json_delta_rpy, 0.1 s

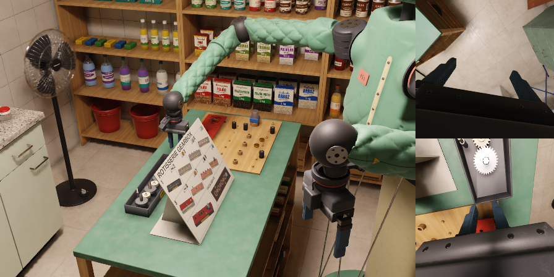R 721 -487 99, 0 -1 -100, 80 -60 1, 30. L 693 580 487, 0 0 -100, 0 100 0, 110. Base. Camera 1138 1198 1135, -27 -82 -50, -94 33 -3

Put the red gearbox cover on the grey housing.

{"right": {"position": {"x": -16.3, "y": -15.4, "z": -0.7}}, "left": {"position": {"x": 0.4, "y": 0.1, "z": -0.2}}}
